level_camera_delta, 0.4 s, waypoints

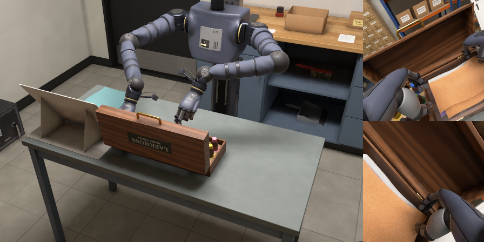R -262 1013 1424, -16 99 -1, -28 -6 -96, 30, tips 15 24 125, 23 69 126, 7 69 125, -10 41 65, -22 39 59. L -15 933 1405, -25 97 5, 43 7 90, 30, tips 15 -24 124, 24 -69 126, 6 -69 125, -10 -41 66, -21 -39 60. Base. Camera 1885, -1 56 83, 100 1 0

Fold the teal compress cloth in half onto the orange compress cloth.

R498467516500501500501t500500500i500500500m500500500r500500500l500500500 L491501517500500499501t500501500i500500500m500500500r500500500l500500500 B500500499
